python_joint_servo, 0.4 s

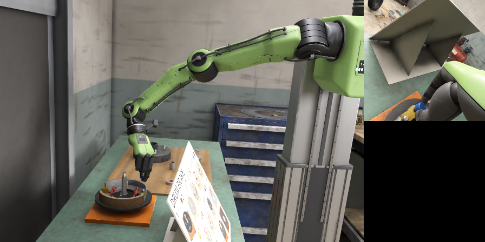R joints -56 65 35 67 45, 60 -659 944, 8 -5 -100, 93 37 5, 4, tips 15 33 124, 15 60 126, 7 44 65, -10 43 58. Torso joints 870. Base. Camera 1126 -637 1380, -97 8 -22, 7 100 6
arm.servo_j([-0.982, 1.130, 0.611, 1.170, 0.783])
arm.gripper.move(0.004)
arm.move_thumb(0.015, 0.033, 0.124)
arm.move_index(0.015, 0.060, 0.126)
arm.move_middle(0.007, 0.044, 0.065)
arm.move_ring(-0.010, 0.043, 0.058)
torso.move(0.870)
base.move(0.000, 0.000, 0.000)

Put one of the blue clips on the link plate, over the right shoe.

arm.servo_j([-0.985, 1.113, 0.639, 1.117, 0.688])
arm.gripper.move(0.000)
arm.move_thumb(0.015, 0.037, 0.123)
arm.move_index(0.016, 0.055, 0.125)
arm.move_middle(0.006, 0.044, 0.065)
arm.move_ring(-0.010, 0.043, 0.057)
torso.move(0.866)
